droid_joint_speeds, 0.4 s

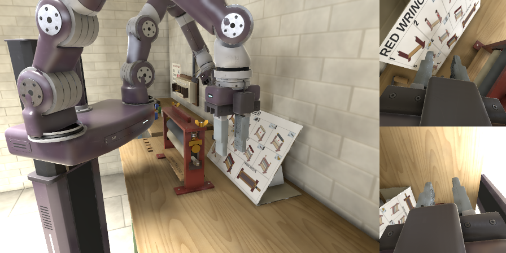R joints -4 28 1 99 0 51 50, 481 -155 313, 2 0 -100, -72 -70 -1, 34. L joints 59 11 16 119 51 44 -126, 334 404 305, 49 -25 -84, -45 -89 0, 34. Torso joints 792. Base. Camera 555 -605 499, -32 90 -30, 94 34 -1

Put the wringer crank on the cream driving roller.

[0.00, 0.00, 0.00, 0.00, 0.00, 0.00, 0.00, 0.63, 0.14, 0.30, 0.04, -0.20, -0.39, -0.23, 0.05, 0.68, 0.000, 0.000, 0.000, 0.002]
